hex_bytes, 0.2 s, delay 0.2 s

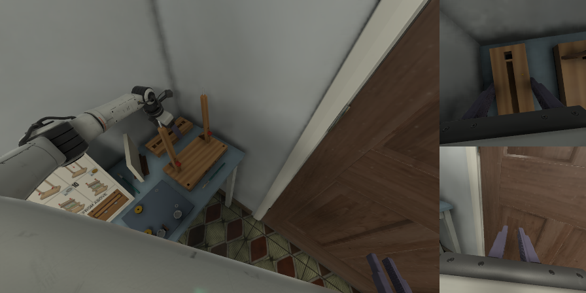R 414 520 23, 25 29 93, 97 0 -26, 26. L -229 608 553, 15 97 21, 81 0 -58, 86. Base. Head 14 53. Camera 1353, 0 80 61, 100 0 0

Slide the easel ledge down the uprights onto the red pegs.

800800800800800800CB08478016F6800800800689800800800800800
